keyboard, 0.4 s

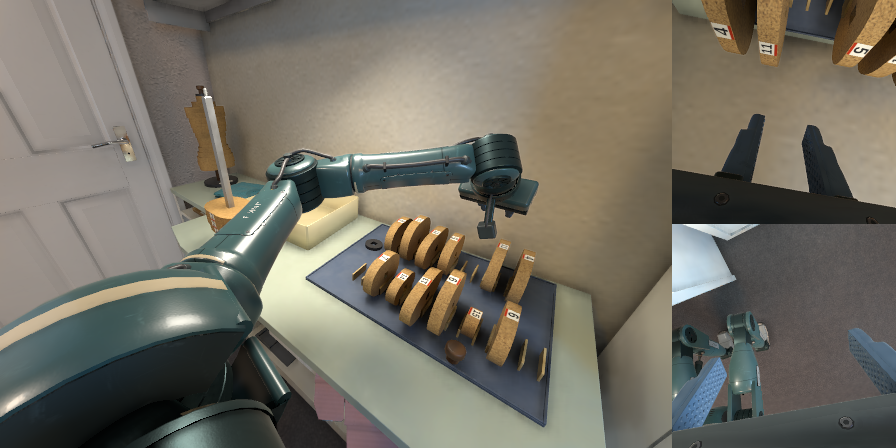R 438 203 -191, 0 100 0, 64 0 -77, 110. L 341 215 474, 55 61 57, -72 -1 70, 35. Base. Head 50 28. Camera 425, 0 47 88, 100 0 0

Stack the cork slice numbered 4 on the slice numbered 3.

L> d62 f33 s23 k12 q3 j10
